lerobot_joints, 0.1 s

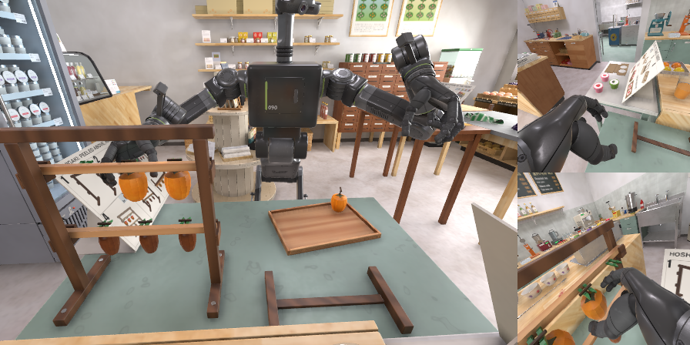R joints 45 50 -31 106 17 -67 116, 629 -325 272, 74 40 -55, 49 -87 3, 65, tips 15 7 124, 24 86 125, 6 86 125, -10 40 62, -22 40 56. L joints 60 51 -24 117 44 -103 87, 522 303 342, 36 -35 -86, -71 -71 0, 51, tips 15 -14 125, 24 -80 125, 6 -80 126, -10 -40 66, -21 -39 59. Torso joints 265. Base. Camera 1063 -20 491, -90 -7 -43, -8 100 -1
{"right_j1.pos": 45.4, "right_j2.pos": 49.9, "right_j3.pos": -31.5, "right_j4.pos": 106.5, "right_j5.pos": 17.2, "right_j6.pos": -67.5, "right_j7.pos": 115.8, "right_grip.pos": 67, "right_thumb_x.pos": 15.2, "right_thumb_y.pos": 6.7, "right_thumb_z.pos": 124.4, "right_index_x.pos": 23.5, "right_index_y.pos": 86.1, "right_index_z.pos": 125.3, "right_middle_x.pos": 6.2, "right_middle_y.pos": 86.3, "right_middle_z.pos": 125.4, "right_ring_x.pos": -10.4, "right_ring_y.pos": 40.4, "right_ring_z.pos": 62.5, "right_little_x.pos": -21.8, "right_little_y.pos": 39.8, "right_little_z.pos": 55.8, "left_j1.pos": 59.5, "left_j2.pos": 50.8, "left_j3.pos": -23.8, "left_j4.pos": 117.2, "left_j5.pos": 44.1, "left_j6.pos": -103.4, "left_j7.pos": 86.5, "left_grip.pos": 53, "left_thumb_x.pos": 15.2, "left_thumb_y.pos": -13.7, "left_thumb_z.pos": 124.5, "left_index_x.pos": 23.8, "left_index_y.pos": -79.6, "left_index_z.pos": 125.3, "left_middle_x.pos": 5.8, "left_middle_y.pos": -79.9, "left_middle_z.pos": 125.5, "left_ring_x.pos": -10.1, "left_ring_y.pos": -40.4, "left_ring_z.pos": 65.7, "left_little_x.pos": -21.2, "left_little_y.pos": -39.2, "left_little_z.pos": 59.4, "t1.pos": 265.3, "forward.pos": 0.0, "left.pos": 0.0, "turn_left.pos": 0.0}

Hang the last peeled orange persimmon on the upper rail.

{"right_j1.pos": 44.6, "right_j2.pos": 56.1, "right_j3.pos": -30.4, "right_j4.pos": 113.5, "right_j5.pos": 24.3, "right_j6.pos": -70.2, "right_j7.pos": 115.5, "right_grip.pos": 67, "right_thumb_x.pos": 15.2, "right_thumb_y.pos": 7.0, "right_thumb_z.pos": 124.4, "right_index_x.pos": 23.5, "right_index_y.pos": 85.7, "right_index_z.pos": 125.2, "right_middle_x.pos": 6.2, "right_middle_y.pos": 86.6, "right_middle_z.pos": 125.4, "right_ring_x.pos": -10.4, "right_ring_y.pos": 40.4, "right_ring_z.pos": 64.5, "right_little_x.pos": -21.8, "right_little_y.pos": 39.8, "right_little_z.pos": 57.8, "left_j1.pos": 59.5, "left_j2.pos": 50.8, "left_j3.pos": -23.9, "left_j4.pos": 117.2, "left_j5.pos": 44.1, "left_j6.pos": -103.3, "left_j7.pos": 86.5, "left_grip.pos": 54, "left_thumb_x.pos": 15.2, "left_thumb_y.pos": -13.8, "left_thumb_z.pos": 124.5, "left_index_x.pos": 23.8, "left_index_y.pos": -79.8, "left_index_z.pos": 125.3, "left_middle_x.pos": 5.8, "left_middle_y.pos": -80.0, "left_middle_z.pos": 125.5, "left_ring_x.pos": -10.2, "left_ring_y.pos": -40.3, "left_ring_z.pos": 65.7, "left_little_x.pos": -20.9, "left_little_y.pos": -39.3, "left_little_z.pos": 59.4, "t1.pos": 265.3, "forward.pos": 0.1, "left.pos": -0.1, "turn_left.pos": 0.0}
